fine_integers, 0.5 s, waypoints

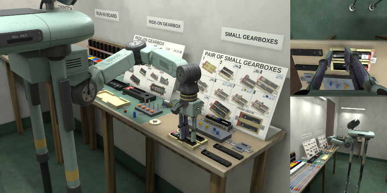R 522 -302 52, 0 -7 -100, 0 100 -7, 33. Base. Camera -265 -985 628, 59 71 -37, 77 -64 -1
52235,-30222,5232,-43,31395,-1082,3319,0,0,0

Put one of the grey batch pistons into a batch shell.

52389,-30350,4032,-36,31390,-1064,2933,-1,5,-1
